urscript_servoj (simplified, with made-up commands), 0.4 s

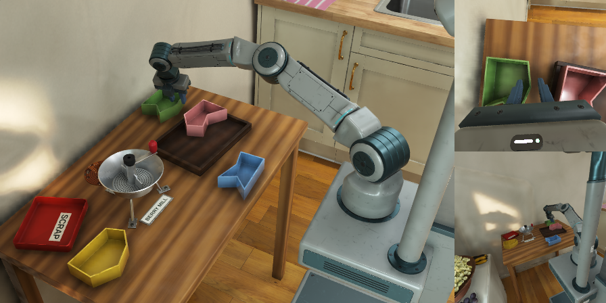R joints 24 71 49 46 -70 78 -84, 768 -175 62, 6 -37 -93, -99 -16 0, 32. Torso joints 516. Base. Camera -60 1025 1051, 36 -67 -65, -88 -47 0
servoj([0.4232, 1.2473, 0.8622, 0.8072, -1.2247, 1.3646, -1.4741])
rq_move(182)
set_torso([0.516])
set_base([0.000, 0.000, 0.0000])

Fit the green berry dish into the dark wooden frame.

servoj([0.4265, 1.2796, 0.8449, 0.7944, -1.2298, 1.3316, -1.4785])
set_base([0.000, 0.000, 0.0002])
